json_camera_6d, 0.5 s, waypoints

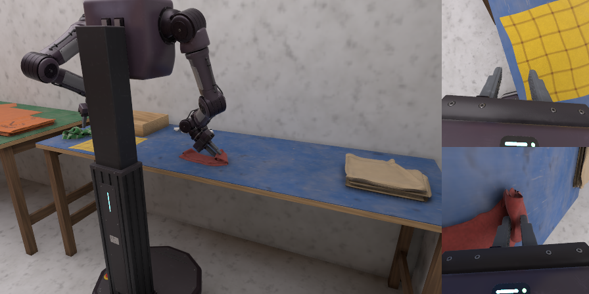R -15 35 1474, 73 68 -7, 57 -66 -50, 16. L -663 -113 1513, -38 73 57, 71 -16 68, 43. Base. Camera 576, 0 -94 -35
{"right": {"position": [-0.015, 0.035, 1.474], "rotation": [0.387, -0.320, 0.865, 0.567, -0.657, -0.497], "gripper": 0.016}, "left": {"position": [-0.663, -0.113, 1.513], "rotation": [-0.588, -0.664, 0.461, 0.714, -0.159, 0.682], "gripper": 0.043}, "base": [0.000, 0.000, 0.000]}

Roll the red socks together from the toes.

{"right": {"position": [-0.027, 0.027, 1.476], "rotation": [0.363, -0.321, 0.875, 0.597, -0.640, -0.483], "gripper": 0.026}, "left": {"position": [-0.663, -0.113, 1.513], "rotation": [-0.588, -0.664, 0.461, 0.714, -0.159, 0.682], "gripper": 0.043}, "base": [0.000, 0.000, 0.000]}
